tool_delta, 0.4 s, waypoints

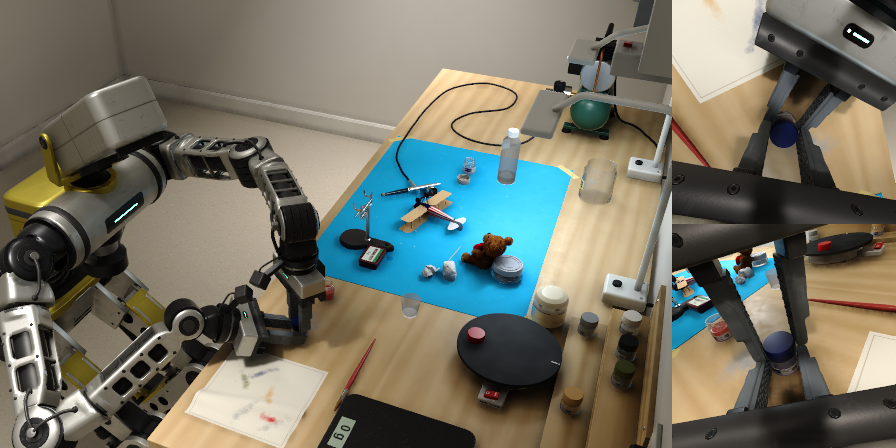R -68 921 1006, 89 37 27, 29 0 -96, 29. L -61 892 1008, -1 100 0, -50 0 87, 30. Camera 935, 0 56 83, 100 -1 0

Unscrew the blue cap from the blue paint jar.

R498501501499500500471 L499501500501499399470
